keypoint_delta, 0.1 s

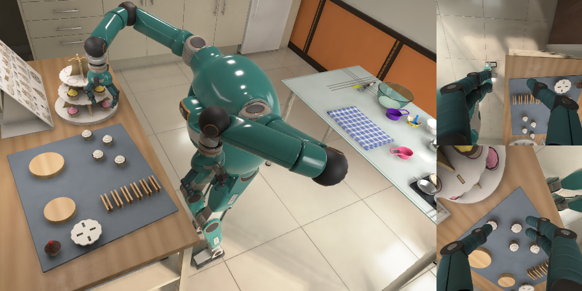R -350 817 1045, 1 100 -1, 100 -1 -3, 56, tips 0 -37 145, 12 36 147, -12 36 146. L 53 697 561, 0 100 -1, -88 0 -47, 60, tips 0 39 145, 12 -38 147, -12 -38 146. Base. Camera 981, 9 69 72, 99 -13 0

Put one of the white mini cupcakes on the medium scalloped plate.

R476525477502499489492501513t500500500i500500500m500500501 L500500500500501500500501500t500500500i500501499m500500500 B500500500
